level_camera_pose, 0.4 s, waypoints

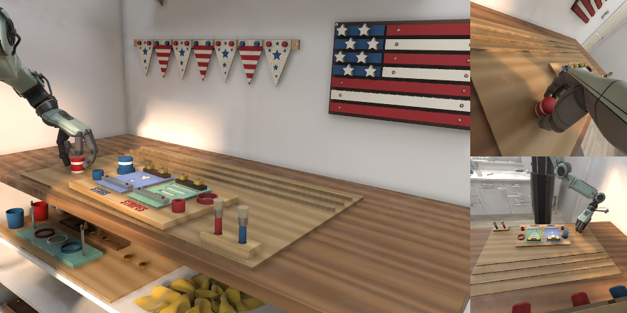R -473 337 1241, 0 100 0, 99 0 -15, 45, tips 20 24 149, 31 88 150, 8 88 150, -14 49 79. Base. Camera 380, 0 24 97, 100 -2 0
R382584560500600500599500485045t500500500i500500500m500500500r500500500 B500500500

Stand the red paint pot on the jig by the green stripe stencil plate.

R382584560500600500599500485031t499506500i500492500m500491500r500500501
